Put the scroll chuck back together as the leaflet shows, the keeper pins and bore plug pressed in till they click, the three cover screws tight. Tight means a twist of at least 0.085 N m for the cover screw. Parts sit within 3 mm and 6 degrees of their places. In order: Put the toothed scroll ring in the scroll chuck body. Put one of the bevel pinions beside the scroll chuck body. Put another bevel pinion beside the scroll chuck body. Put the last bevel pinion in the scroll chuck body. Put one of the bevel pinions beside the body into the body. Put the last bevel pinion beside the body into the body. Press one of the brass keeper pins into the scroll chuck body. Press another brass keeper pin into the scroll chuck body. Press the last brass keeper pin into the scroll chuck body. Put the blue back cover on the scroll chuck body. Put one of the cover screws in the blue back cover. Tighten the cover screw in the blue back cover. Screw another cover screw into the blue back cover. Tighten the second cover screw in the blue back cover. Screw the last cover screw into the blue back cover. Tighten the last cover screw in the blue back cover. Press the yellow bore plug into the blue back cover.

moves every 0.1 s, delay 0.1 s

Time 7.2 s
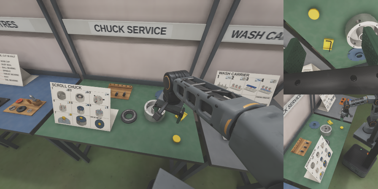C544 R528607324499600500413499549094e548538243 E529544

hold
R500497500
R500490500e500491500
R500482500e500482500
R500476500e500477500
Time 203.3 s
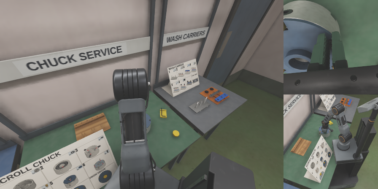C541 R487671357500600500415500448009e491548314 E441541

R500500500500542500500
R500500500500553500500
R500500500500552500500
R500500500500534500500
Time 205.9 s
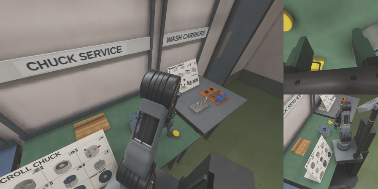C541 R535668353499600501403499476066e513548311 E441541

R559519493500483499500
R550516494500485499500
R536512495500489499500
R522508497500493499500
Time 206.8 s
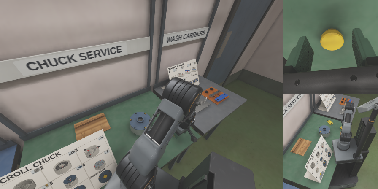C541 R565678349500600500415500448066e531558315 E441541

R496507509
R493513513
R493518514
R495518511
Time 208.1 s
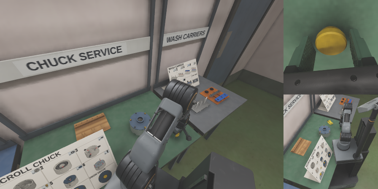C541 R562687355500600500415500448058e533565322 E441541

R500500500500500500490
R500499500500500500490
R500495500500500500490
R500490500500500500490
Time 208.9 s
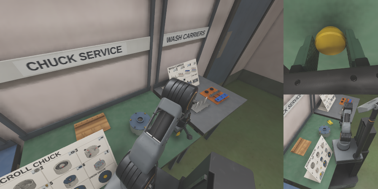C541 R562682355500600500415500448046e532562320 E441541

hold
hold
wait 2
R495497501
R489494503
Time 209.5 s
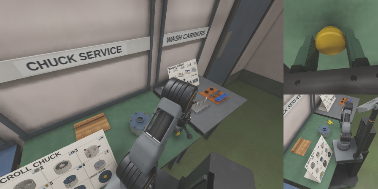C541 R562682355500600500415500448046e531561320 E441541

R478488506
R468483509
R457477512
R451473513
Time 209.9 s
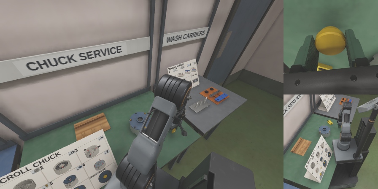C541 R551676358500600500415500448046e525557319 E441541

R448472513
R447472513
R447472514
R447474515
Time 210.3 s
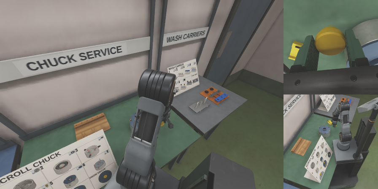C541 R530664364500600500415500448046e511550315 E441541

R445482515
R444491515
R450502514
R459510511
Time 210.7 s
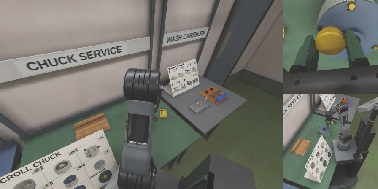C541 R507658370500600500415500448046e500546312 E441541

R472512508
R483509505
R492504502
hold
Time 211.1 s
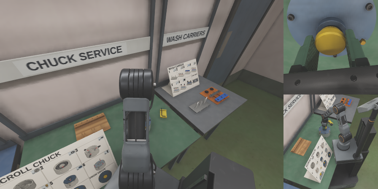C541 R496662372500600500415500448046e496549316 E441541

R500500500
hold
hold
R500503501
R500506502
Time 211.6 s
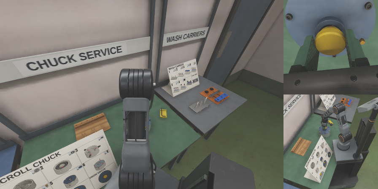C541 R496662372499600500415499448046e496549316 E441541

R500508502
R500509501
R500510500
R500509500
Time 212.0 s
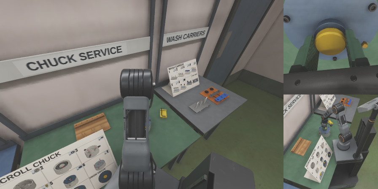C541 R496665373500600500415499448046e496550319 E441541

R500508500
R500508500
R500506500
R500503500
R500500500
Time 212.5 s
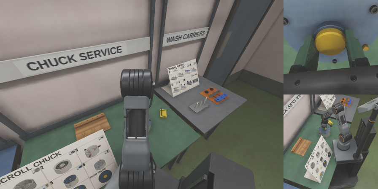C540 R496667373499600500415500448046e496551321 E441541

R500498500
hold
hold
R500497500500500500516
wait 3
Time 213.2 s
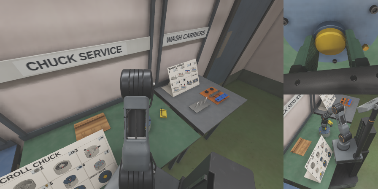C541 R496667373500600500415500448046e496551320 E441541

hold
hold
hold
R500495499
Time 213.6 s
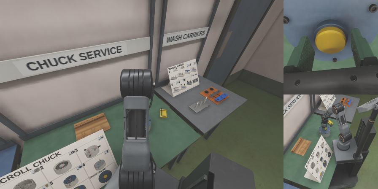C541 R496666373500600500415500448062e496550319 E441541

R500488498
R500478491
R500471482
R500465469
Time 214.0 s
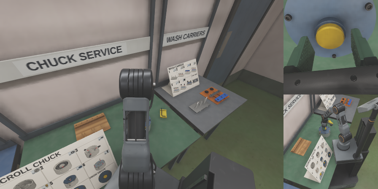C541 R496661372500600500415500448062e496548315 E441541

R499463461
R499466461
R499471467
R500480477
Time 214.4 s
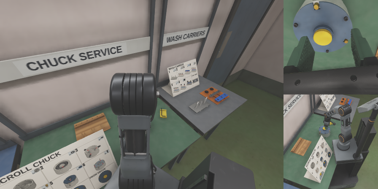C541 R496646358499600501415500448062e495540294 E441541

R500488486
R500495493
hold
hold
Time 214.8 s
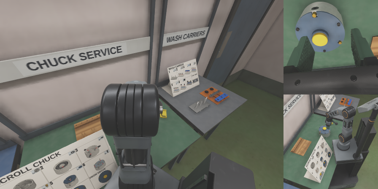C541 R496640350499600500415500448062e495539283 E441541

hold
hold
hold
hold
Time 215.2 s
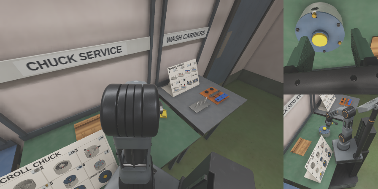C541 R496640350499600500415499448062e495539283 E441541

hold
hold
hold
hold
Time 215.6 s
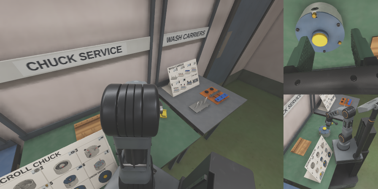C541 R496640350499600500415499448062e495539283 E441541

done
